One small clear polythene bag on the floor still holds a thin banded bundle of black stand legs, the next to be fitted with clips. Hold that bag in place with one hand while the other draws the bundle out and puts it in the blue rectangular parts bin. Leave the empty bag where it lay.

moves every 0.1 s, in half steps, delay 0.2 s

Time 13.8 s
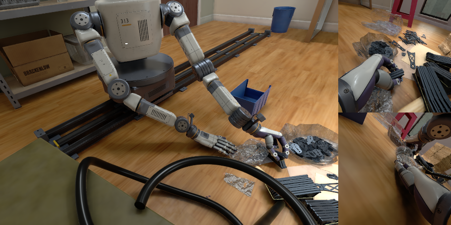C536 R540681412528595491591470470030t555604574i527644596m504654601r483644598l460623585e433604437 L599654379525563426405500468015t515470625i525440625m507440626r490460559l479460553e533604480

Rr500498502 L509446477475500491500
L510440471478500493500r500499499l500499499
L512438471482500494500
Rm500487513r500498502 L512438471487500495500
L510438471491500498500r499499499
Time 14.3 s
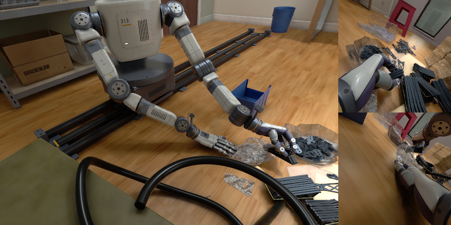C536 R540681412528596491591470470030t555604574i527644597m504654601r482645598l460623585e433604437 L601640373529544415405501468015t515470625i525440625m507440626r490459557l478459552e534602479

L510440473
L509446475
Rm500486513 L508456480
L503474487
hold
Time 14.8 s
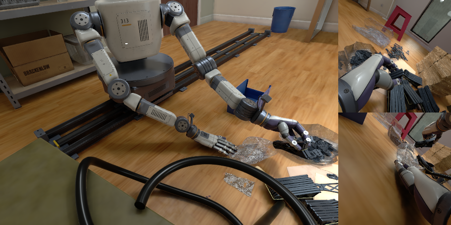C536 R540681412528596491591470470030t555604574i527644597m504654601r483645598l460623585e433604437 L604625366530539413405500468015t515470625i525440625m507440626r490458556l478458551e535597475

hold
Rm500486514
Rr500499501
hold
hold
Rm500485514 L502506500
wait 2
